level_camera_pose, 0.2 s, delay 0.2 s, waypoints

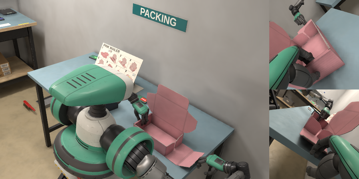R 419 1039 882, -29 91 29, -65 -41 64, 30, tips 15 25 124, 24 69 125, 6 69 125, -10 41 66, -22 39 59. L 106 1013 1202, 17 98 -9, -69 19 70, 4, tips 16 -38 123, 24 -57 125, 6 -57 124, -10 -44 56, -22 -42 51. Base. Camera 1911, 3 54 84, 100 -6 0
R605760471471591529435459564030t500500500i500500500m500500500r500500500l500500500 L526753551517598491431519570004t500500500i500500500m500500500r500500500l500500500 B500500500

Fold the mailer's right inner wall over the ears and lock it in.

R600760476471591529435459564031i500501501m500501500l501500499 L526756551515598490431518570000t503474488i497514494m500512494r500500499l500500499
